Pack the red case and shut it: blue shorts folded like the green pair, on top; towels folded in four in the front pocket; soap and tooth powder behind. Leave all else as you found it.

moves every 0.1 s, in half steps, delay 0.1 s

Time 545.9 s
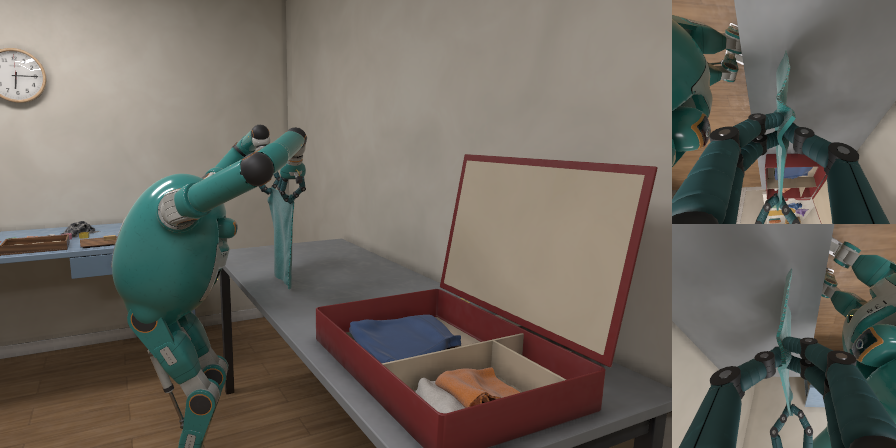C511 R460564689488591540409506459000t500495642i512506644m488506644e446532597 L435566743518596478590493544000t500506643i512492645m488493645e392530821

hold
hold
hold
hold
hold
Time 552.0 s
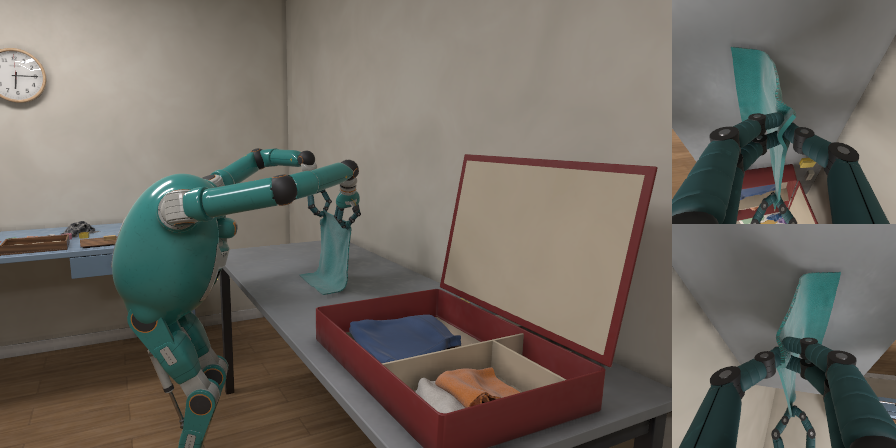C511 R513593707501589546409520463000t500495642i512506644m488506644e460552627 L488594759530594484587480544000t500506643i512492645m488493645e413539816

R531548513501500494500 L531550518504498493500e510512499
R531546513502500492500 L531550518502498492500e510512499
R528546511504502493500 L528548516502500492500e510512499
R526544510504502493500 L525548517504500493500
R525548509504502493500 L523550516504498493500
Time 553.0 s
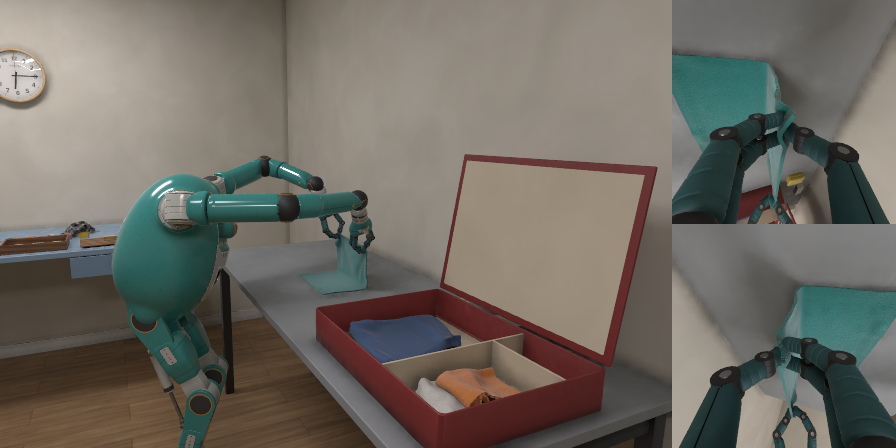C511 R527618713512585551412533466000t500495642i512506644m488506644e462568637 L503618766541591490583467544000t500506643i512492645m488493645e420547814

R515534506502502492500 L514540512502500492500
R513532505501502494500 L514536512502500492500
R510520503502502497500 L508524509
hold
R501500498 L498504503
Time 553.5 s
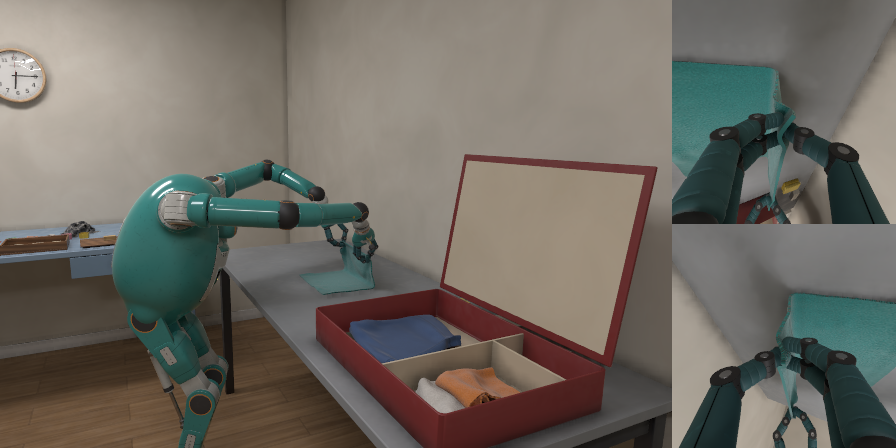C511 R531625715517584552413538468000t500495642i512506644m488506644e461572638 L506626767546588492581462544000t500506643i512492645m488493645e422550814

hold
hold
hold
hold
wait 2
R497498498 L496502502
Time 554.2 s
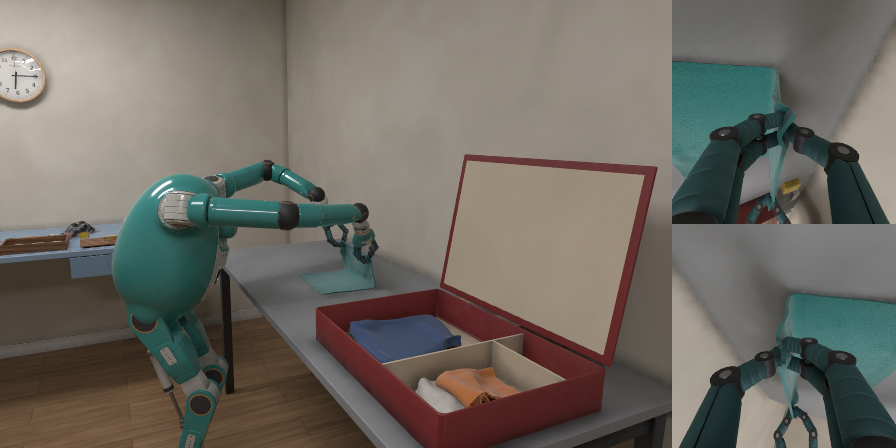C511 R531625715517584552413538468000t500495642i512506644m488506644e461572638 L506626767546588492581462544000t500506643i512492645m488493645e422550814

R486498492e502488471 L483502497
R471498486 L468502491
R463498481 L461502487
R461500480 L461502487
R456510480500500500500 L458512485501500498500e487494506
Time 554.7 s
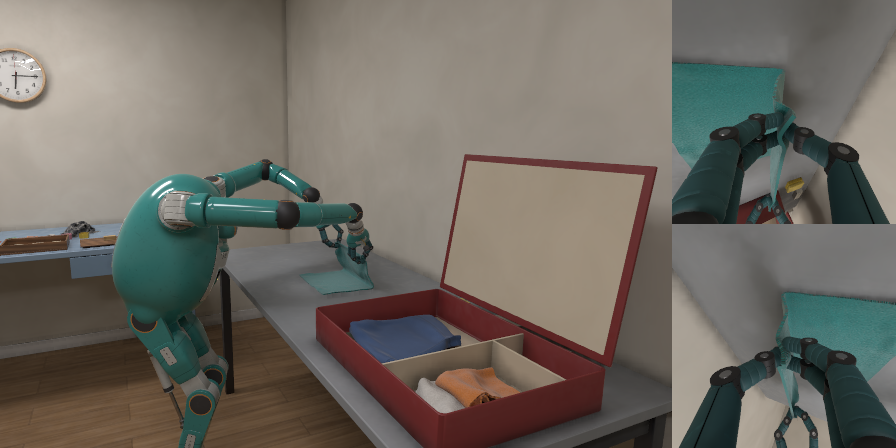C511 R523625712518583552413538468000t500495642i512506644m488506644e462570627 L499626764546588492581462544000t500506643i512492645m488493645e418549816

R452518479501500498500 L454522483502500497500
R448522477502502497500 L453524482503500495500
R448522477502502497500e490492446 L452526484
R448530477502500497500e490494453 L450532483502498497500
R448536477502500497500 L450538483502498497500
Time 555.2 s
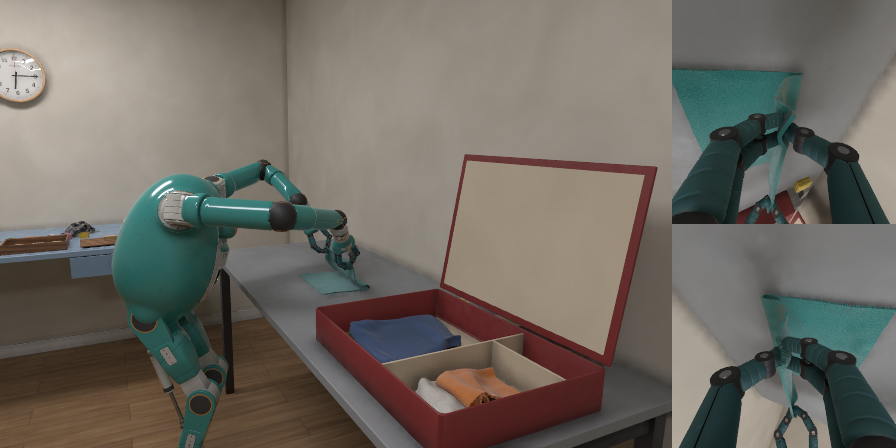C511 R510631707521582553414542470000t500495642i512506644m488506644e459569613 L486632760550587494579458544000t500506643i512492645m488493645e416551818

R447542479 L450544483502500497500
R452536479502502497500 L452542484502500497500
R457536482 L458538485502500497500
R463532484 L465534489
R468530484500500500500 L469532489
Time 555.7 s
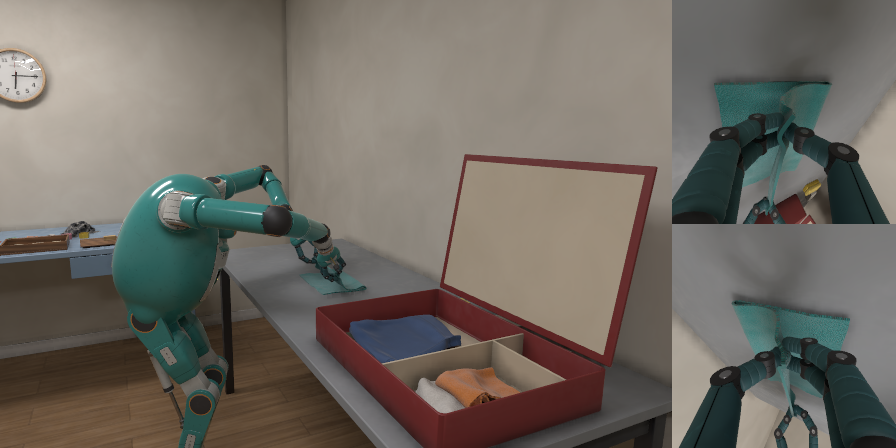C511 R499641703524581554415544471000t500495642i512506644m488506644e457571605 L474642755552585495578455544000t500506643i512492645m488493645e416557819

R469530487 L469532489503500499500
R469530487501500498500 L468532488
R469528485 L471530490501500498500
R480518491 L482518495e505508499
Le504500498
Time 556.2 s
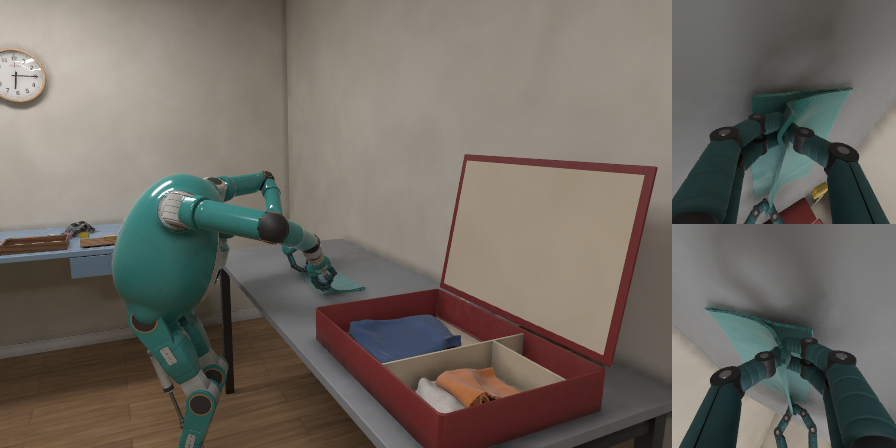C511 R491648700524580555416546471000t500495642i512506644m488506644e455576601 L467649753553584496577453543000t500506643i512492645m488493645e418563818

L497502501
R501498498
L499500502
hold
Rt500513493i500489495m500489495 Lt500486493i500511495m500511495
R501498498t500500499i500501500m500501500 L499500502499500502500t500500499i500500499m500500499
R499498497499500502500t500489503i500509502m500509502 L499498502t500509503i500493502m500492502
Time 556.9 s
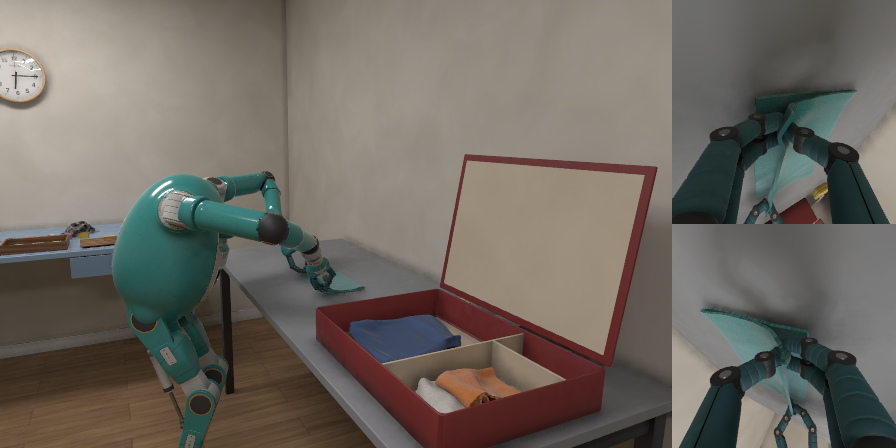C511 R491648700524580555416545471000t500495643i512506644m488506645e455576601 L467650753553585496577454543000t500507643i512492645m488493645e418563818

Rt500489503i500509502m500509502 L497498501499500502500t500510503i500493502m500491502
R499496497499500502500t500484503i500513502m500514502 L498498499t500515502i500488502m500487501
R499496497t500494501i500506501m500506501 L497496501499500502500t500506501i500495501m500494501
R499494490499500502500t500494500i500507500m500507500 L490494506498500503500t500506500i500494500m500494500
R498490480498500503500m500503500 L482490511498502503500t500503500i500496500
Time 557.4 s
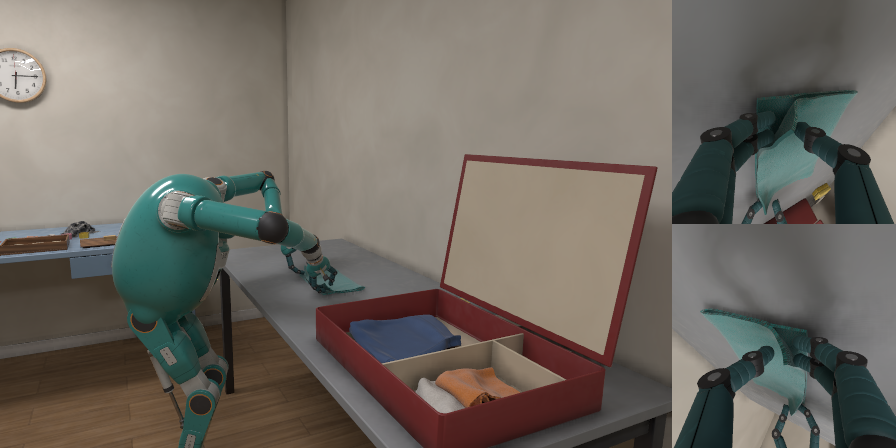C511 R491648699523581554415544471022t500479646i512519647m488519647e455574600 L466649753552586495578455544022t500520646i512481647m488481647e417562819

R497488473498498503500t500496500i500505500m500504500 L479488513498502503500t500504500i500495500m500496500
R497488473497498505500t500497500m500503500 L479488513498500503500t500503500m500497500
R498480471498498508500t500497500i500503500m500503500e493470484 L477480517498500508500t500503500i500497500m500497500
R499468469497498510500t500497500i500503500m500503500e492464482 L475468520497502510500t500503500i500497500m500497500
R500462468494498510500 L472462521494502510500
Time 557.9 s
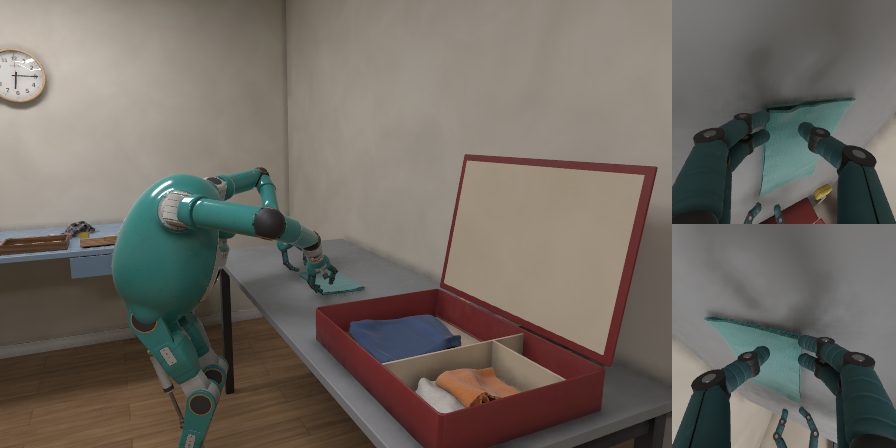C511 R490643691519583553413539469032t500475646i512524647m488524647e453568595 L460644757547588493580460544033t500525646i512476647m488476647e408555823

R496464470493500512500t500497500i500503500m500504500e494486490 L475464523496504511500t500503500i500497500m500497500e450454511
R497454485493510512500t500497500i500503500e496468495 L499456522499514513500t500503500i500496500m500496500e459450504
R495450497491522516500t500497500i500503500m500503500e503456511 L522448522501526514500t500503500
R493448508488528516500t500495500i500505500m500505500 L533446523504532514500t500505500i500495500m500495500
R492448509488530516500t500497500i500503500m500503500 L535444523504534514500t500503500i500497500m500497500
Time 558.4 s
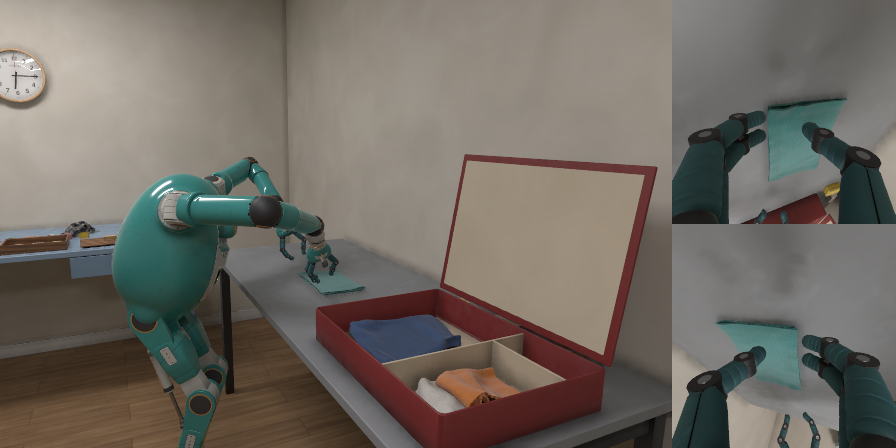C511 R489632686513588545407526476041t500470646i512529647m488529647e452558595 L460632763536592487590470533042t500530646i512471647m488471647e397545825

R491448508488530516500t500494500i500506500m500506500 L535444520504534514500t500506500i500495500m500495500
R493446508488530516500t500497500i500503500m500503500 L535442520502534513500t500503500i500497500m500497500
R493448508490530517500t500494500i500506500m500506500 L534444522504534514500t500506500i500494500m500494500
R492450509490530517500t500497500i500503500m500504500 L533448519504534514500t500503500i500496500m500496500
R491462516492530514500t500494500i500506500m500506500e505466531 L541460505503534511500t500506500i500494500m500494500
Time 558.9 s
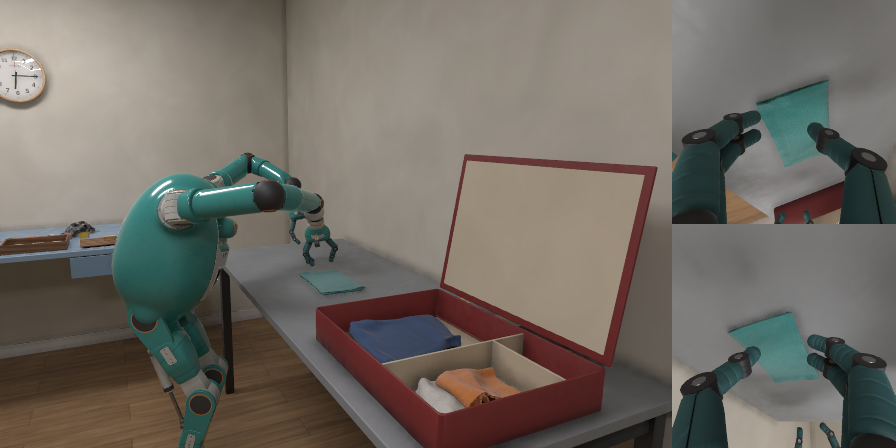C511 R487618688510594533400509502055t500463646i512535647m488535647e454549601 L469618769520596482598481502055t500537646i512465647m488465647e400542823

R489476524495530509500t500497500i500504500m500503500e505472531 L549474491503532506500t500503500i500497500m500497500
R490484526498530508500t500494500i500506500m500506500e505480531 L552482486502532504500t500506500i500494500m500494500
R490482526498530508500t500496500i500504500m500504500 L552482486503532502500t500504500i500496500m500496500
R487482527497530510500t500494500i500506500m500506500 L552484486502532504500t500506500i500494500m500494500
R487484527497530510500i500504500 L552484486502532504500
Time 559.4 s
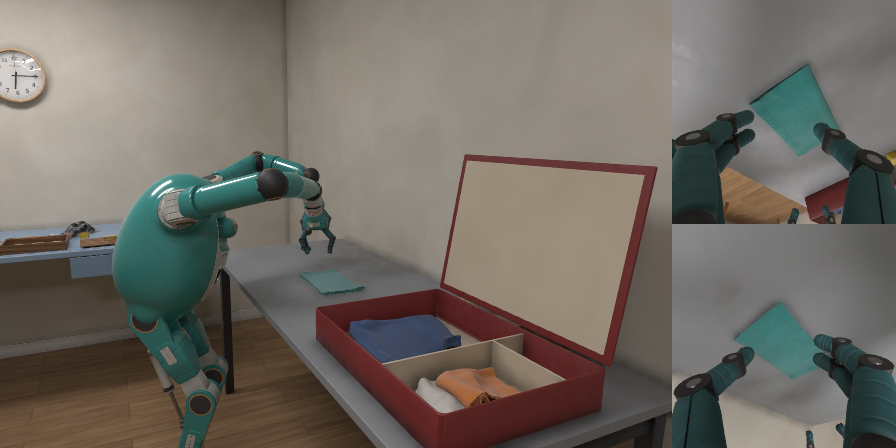C511 R484611695509596527404501529068t500457646i512542647m488542647e455543610 L482611767508598480595486472068t500543646i512458647m488458647e415541815

R489482528498528508500t500495500i500505500m500505500 L554482487502532504500t500505500i500495500m500495500e554494462
R489484524498526508500 L549484487503528502500m500496500
R492490514500518504500 L531488490502518501500
hold
R499500502
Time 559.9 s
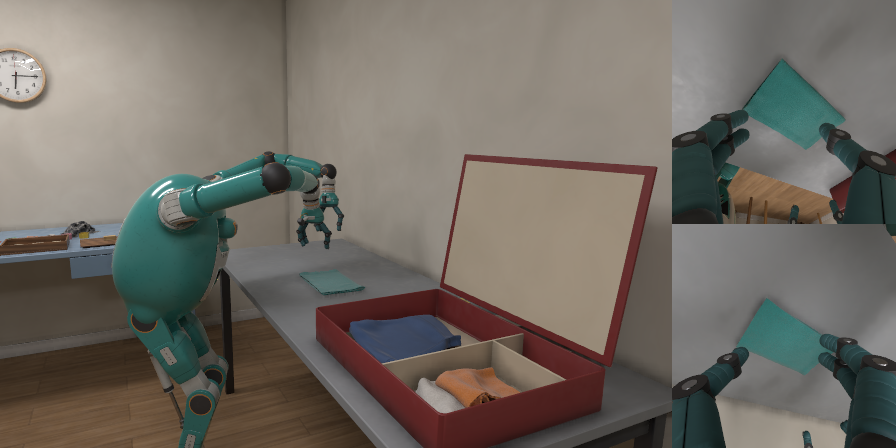C511 R481608700508597523413496550079t500451646i512547647m488547647e456540615 L493607764501598481587490451079t500549646i512453647m488452647e425541807

hold
hold
hold
R499520518496512502500t500499500i500501500m500501500 L514520483503512502500t500501500i500499500m500499500
R496538535494524503500t500498500i500502500m500502500e510502552 L531538467505524503500t500502500i500498500
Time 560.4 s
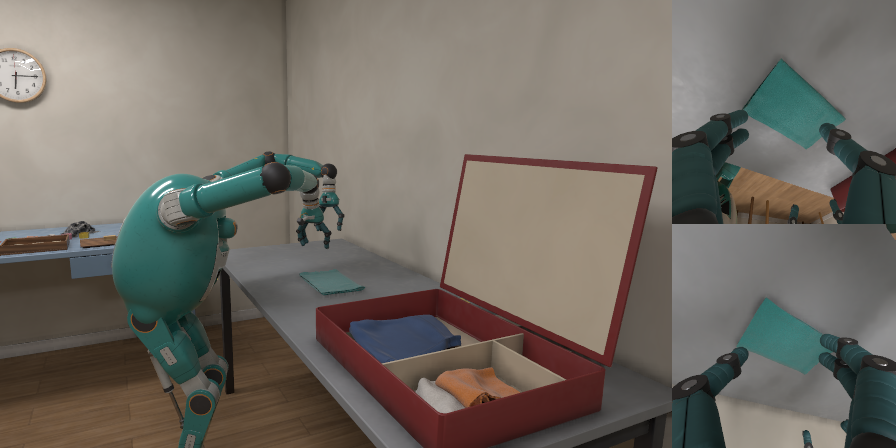C511 R481609702509597522415496552079t500451646i512547647m488547647e456541617 L494609763500598482585490448080t500549646i512453647m488452647e427541806

R496548544494528503500e511506562 L538548457504530505500m500499500
R497544545496528502500i500502500e509510561 L540546458503530502500i500498500m500498500
R494546543495530504500 L535548458503528502500
R494544543495530501500t500499500m500502500 L536544461503528502500t500501500i500498500
R494546543495528501500i500501500 L536546461503530502500
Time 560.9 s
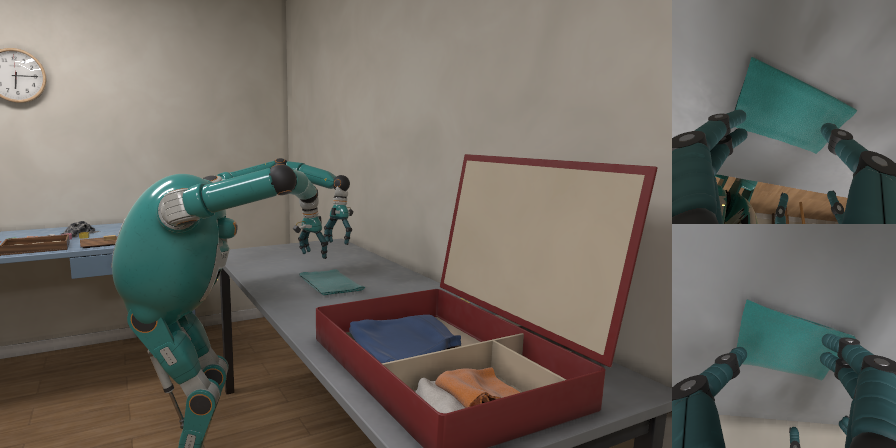C511 R480622713510598514432496574083t500449646i512550647m488549647e459544634 L503622751492599487568496427083t500551646i512450647m488450647e442549791

R496546544496528502500 L535546460503528502500
R499550534496524502500 L523552465503524502500
R501552526497520501500e499526546 L511558472503520499500
R503554523498518499500 L508560477503518499500
R502552524498518499500 L507560479503518499500
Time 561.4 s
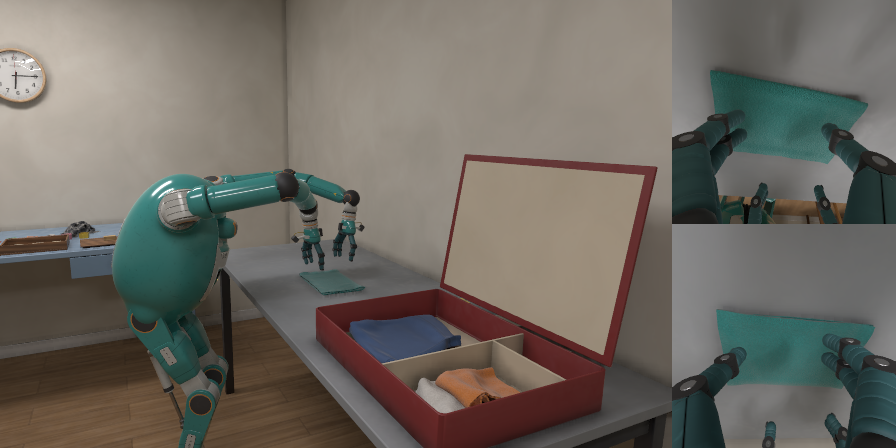C511 R480635722511599509450498587084t500449646i512550647m488550647e459552648 L509636743488599492550499413084t500551646i512449647m488450647e450560778

R501554522498518499500 L507562476503518499500
R502552520498518499500 L506558478503518499500
R502540513 L502544485
R501528505501504498500 L499530495
R502524501 L498524499
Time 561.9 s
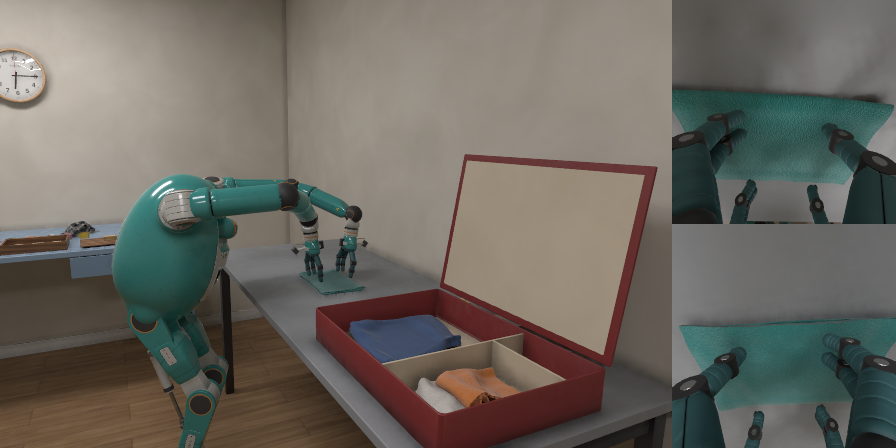C511 R480647726512599506461499592084t500449646i512550647m488550647e459560655 L509649738487599494540500408084t500551646i512449647m488450647e452568772

R502524501 L497522501
R502524501e497510510 L497522501
R502520501 L498522499
R502512501 L500514500
L500508500
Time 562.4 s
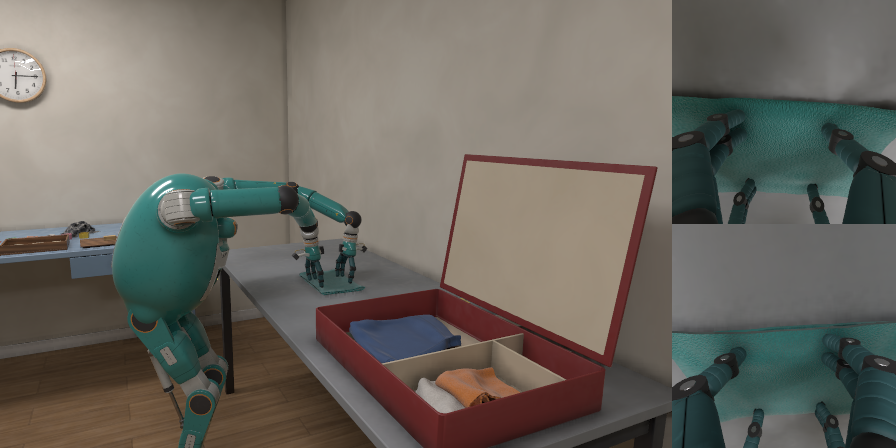C511 R481652726513599507461499592084t500449646i512550647m488550647e458562656 L509654738487599495540500408085t500551646i512449647m488450647e452571770

hold
Ri500501500m500500499
Rt500502500i500498500m500498499 Lt500499500i500503500m500502500
Rt500508500i500495500m500496500 Lt500493500i500505500m500505500
Rt500515499i500489500m500491500 Lt500486499i500510500m500510500
Rt500517499i500487500m500489500 Lt500481498i500514500m500513499
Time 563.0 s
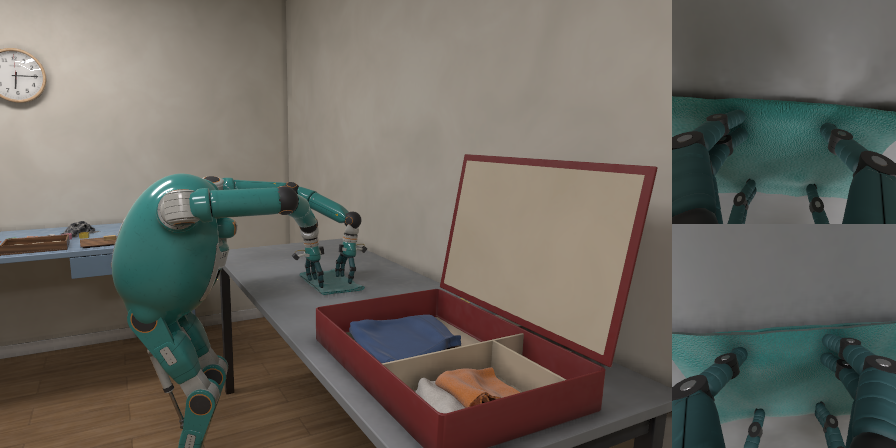C511 R481652727513599507461499592075t500455645i512548646m488547647e458563656 L509654738487599495540501408076t500545646i512451646m488454647e452571770

Rt500515499i500486500m500489500 Lt500482498i500515500m500514499
Rt500513498i500485499m500488499 Lt500485498i500516499m500515499
Rt500508499i500489500
Rt500501500i500496500m500497500 Lt500500501i500505500m500503500
Rt500490502i500506502m500506501 Lt500512502i500494501m500492501
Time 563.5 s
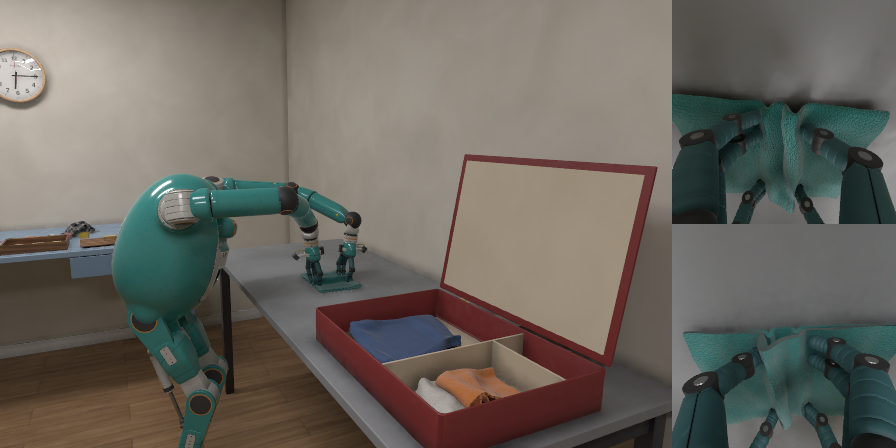C511 R481652727513599507461498592044t500471644i512533645m488533646e458563656 L509654738487599495540501408040t500526644i512468645m488470646e452571770

Rt500484502i500511502m500511501 Lt500518502i500488501m500487501
Rt500484501i500512501m500511500 Lt500517501i500488501m500487500
Rt500488500i500511501m500509500 Lt500513500i500489501m500489500
Rt500492500i500510501m500506500 Lt500509500i500491501m500492500
Rt500494500i500508500 Li500492501
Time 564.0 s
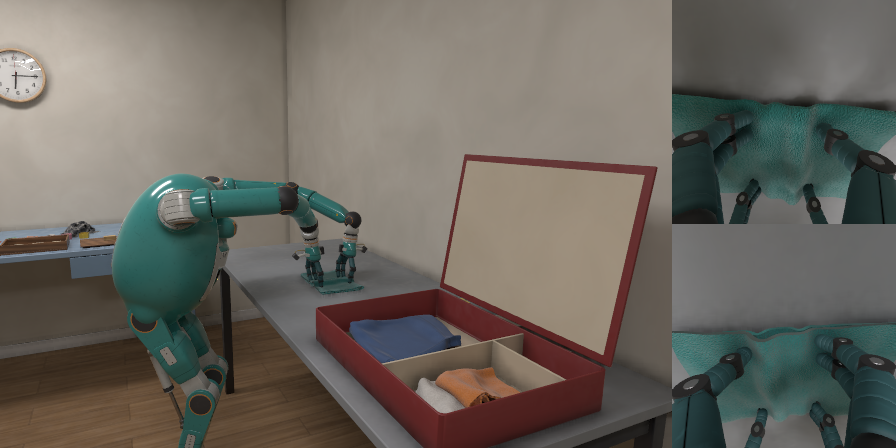C511 R481652726513599507461499592074t500453645i512543646m488545647e458563656 L509654738487599495540500408075t500547645i512456646m488455647e452571770

Rt500501500i500502500m500498500 Lt500499500i500499501m500501500
Rt500511500i500492500m500492500 Lt500489500i500509500m500508500
Rt500523498i500482499m500484499 Lt500477497i500518498m500517498
Rt500531494i500474497m500477497 Lt500469494i500526496m500524497
Ri500477496m500480496 Lt500476494i500522496m500521496
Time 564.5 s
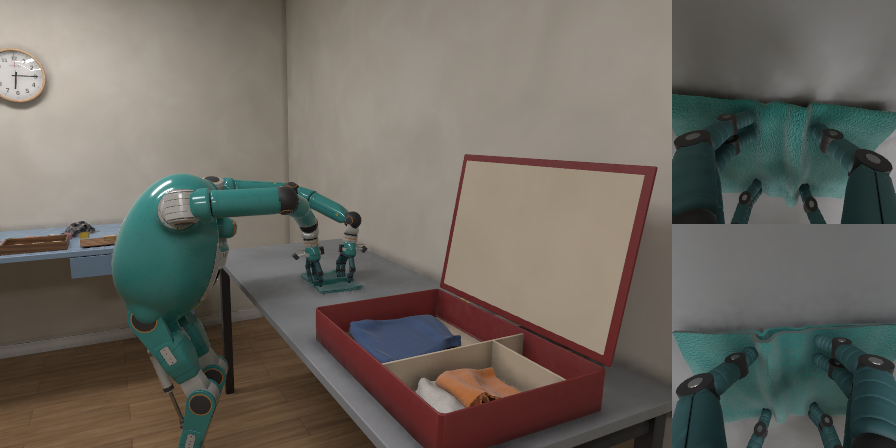C511 R481652727513599507461499592042t500472644i512531645m488532646e458563656 L509654739487599495540500408042t500528643i512469645m488469645e452571770

Rt500513497i500484498m500486498 Lt500487497i500515498m500514498
Rt500503501i500492500m500493500 Lt500497501i500508500m500507500
Rt500498503i500497502m500498502 Lt500502503i500503502m500502502
Rt500496502i500500501m500501501 Lt500504503i500500502m500499502
Rt500490503i500508502m500508502 Lt500510503i500493502m500492502
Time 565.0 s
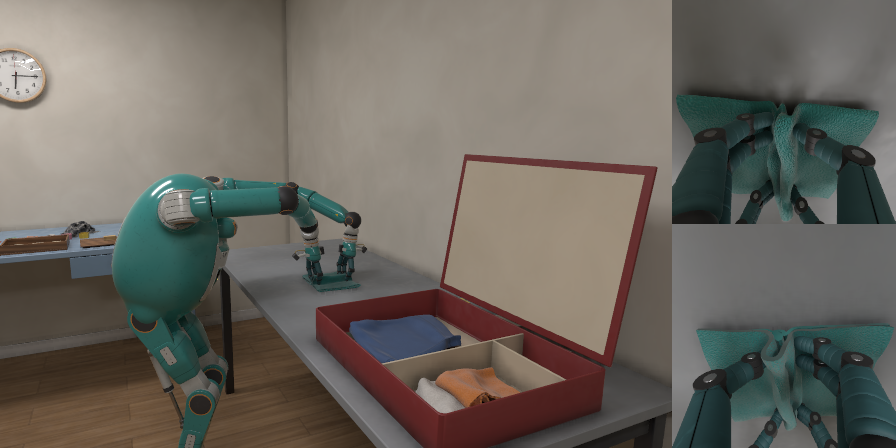C511 R481652727513599507461499592021t500481643i512519645m488521645e458563656 L509654738487599495540500408022t500519643i512481645m488480645e452571771

Rt500483503i500516502m500515502 Lt500517503i500484502m500484502
Rt500482502i500518502m500515501 Lt500517501i500482501m500483501
Rt500485501i500518502m500513501 Lt500514500i500483501m500485500
Rt500489500i500515501m500510500 Lt500510500i500486501m500489500
Rt500492500i500512501m500507500 Lt500507500i500489501m500492500
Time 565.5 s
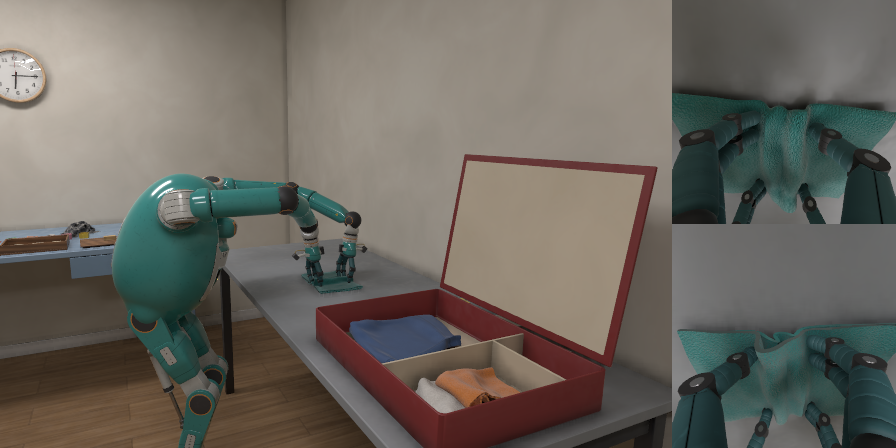C511 R481652726513599507461499592059t500461645i512536646m488538647e458563656 L509654738488599495540500408060t500540645i512463646m488462646e452571771

Ri500510501
Rt500504500i500498501m500497500 Lt500496500i500503500m500503500
Rt500517498i500487499m500487499 Lt500482498i500514499m500514499
Rt500528494i500478496m500479496 Lt500472494i500522497m500522497
R499506497497500501500t500529492i500475495m500477495 Lt500471492i500524495m500523495
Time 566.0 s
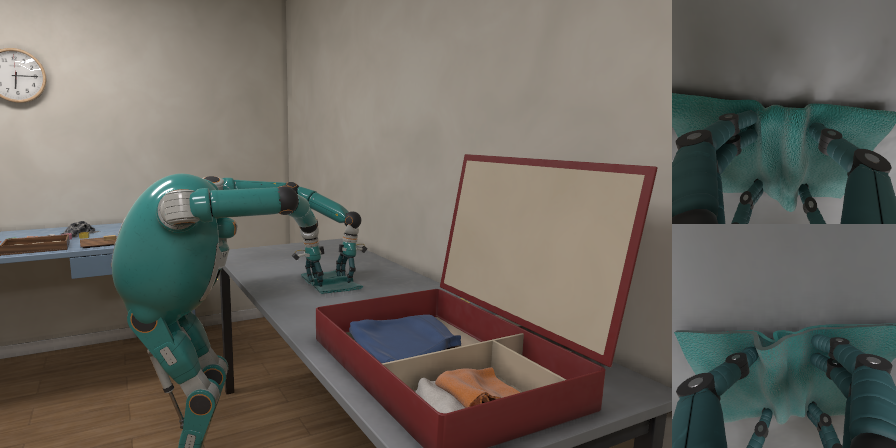C511 R481652727513599507461499592040t500473643i512530645m488530645e458563656 L509654739487599495540500408040t500527643i512470645m488470645e452571771

Rt500520494i500480496m500482496 Lt500481494i500519496m500518496
Rt500507499i500490499m500490499 Lt500493499i500510499m500509499
R498504499t500499503i500497502m500497502 Lt500501503i500504502m500502502
R498504499t500498503i500499502m500500502 Lt500502503i500501502m500500502
Rt500492503i500505502m500506502 Lt500508503i500495502m500494502
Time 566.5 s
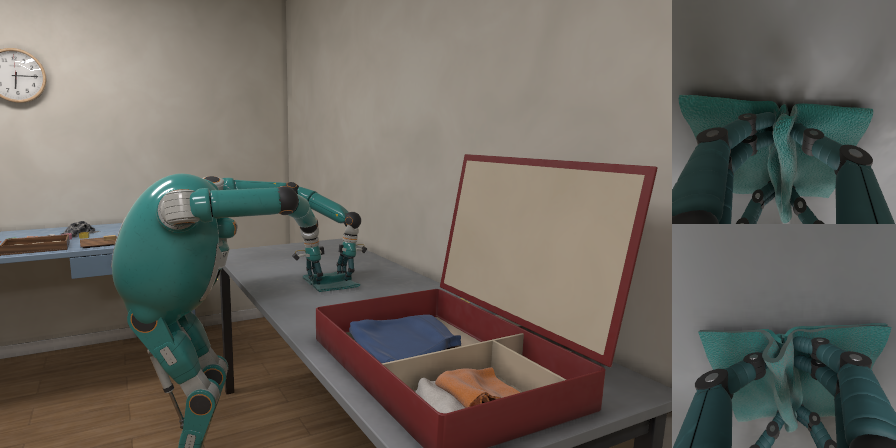C511 R481652726513599506461499592016t500484642i512516644m488517645e458563657 L509654738487599495540500408016t500516642i512483645m488483645e452571771

Rt500486503i500512502m500512502 Lt500514503i500488502m500488502
Rt500485502i500514502m500513501 Lt500515503i500486502m500487502
Rt500487502i500514502m500511501 Lt500513502i500487501m500489501
Rt500491501i500512502m500509501 Lt500509501i500489501m500491501
Rt500494501i500511502 Lt500507500i500491501
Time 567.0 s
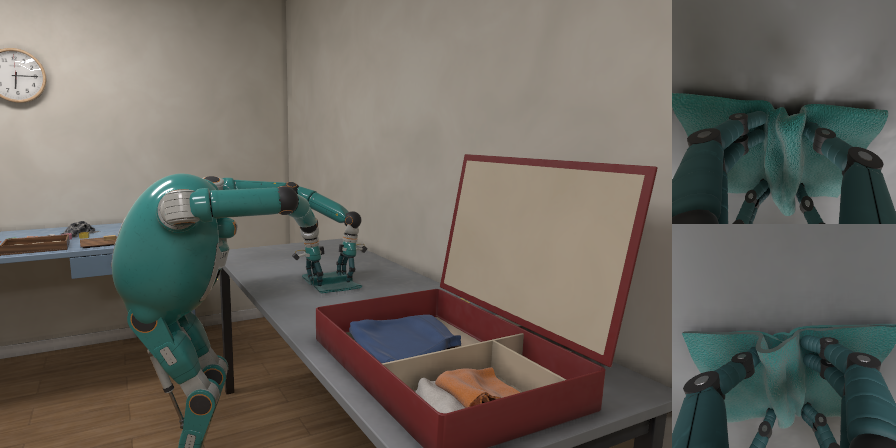C511 R481652726513599506461499592046t500467645i512529646m488531646e458563656 L509654738488599494540500408046t500533646i512470646m488469647e452571771

Rt500496500 Li500492501
Rt500504499i500499500m500497499 Lt500496499i500501500m500503499
Rt500516496i500488498m500487497 Lt500483496i500511498m500513497
Rt500526492i500480495m500480495 Lt500473493i500520496m500520495
Rt500526491i500478495m500479495 Lt500474491i500521495m500521494
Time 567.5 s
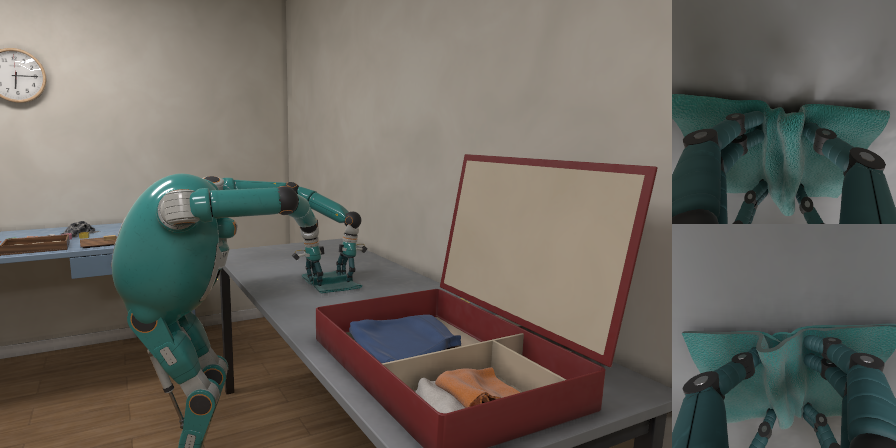C511 R481652727512599506461499592026t500479642i512522644m488523644e458563657 L509654739487599495540500408027t500521642i512477644m488477644e452571771

Rt500517495i500484497m500485497 Lt500482494i500517496m500516496
Rt500507500i500492500m500493500 Lt500493499i500509499m500508499
Rt500503500i500495500m500496500 Lt500497500i500505500m500504500
Rt500500501i500499501m500500501 Lt500500501i500502501m500501501
Rt500493503i500505502m500505502 Lt500507503i500496502m500495502
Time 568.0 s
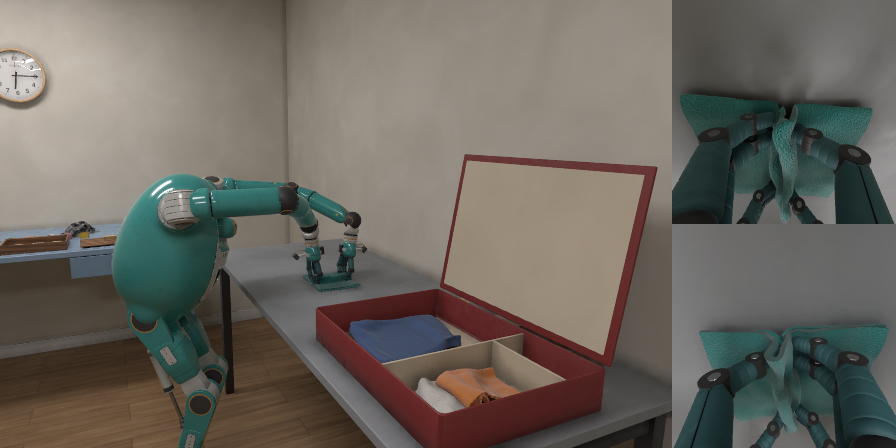C511 R481652727513599506461499592013t500485642i512515644m488516644e458563657 L509654738487599494540500408014t500515642i512484645m488484644e452571771

Rt500489503i500509502m500509502 Lt500511503i500492502m500491502
Rt500489503i500510502m500509502 Lt500511503i500491502m500491502
Rt500492502i500510502m500508502 Lt500509502i500491501
Rt500494501i500508502 Li500492501m500495501
Ri500508502m500504501 Lt500504501m500496501
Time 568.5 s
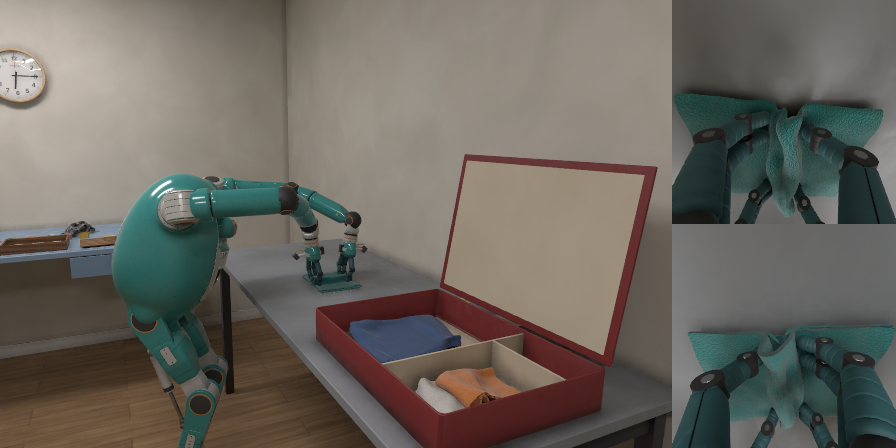C511 R481652726513599506461499592033t500474646i512523646m488525647e458563656 L509654738488599494540500408034t500527645i512476646m488476646e452571771

Rt500499500i500504501m500501500 Lt500502500i500496501m500499500
Rt500509498i500496500m500493498 Lt500490497i500506499m500507498
Rt500518494i500489497m500486496 Lt500479493i500514496m500516495
Rt500525490i500482494m500480493 Lt500472489i500521494m500521493
Rt500522491i500482495m500482494 Lt500479491i500518495m500518494
Rt500513495i500488497m500488497 Lt500486495i500512497m500513497
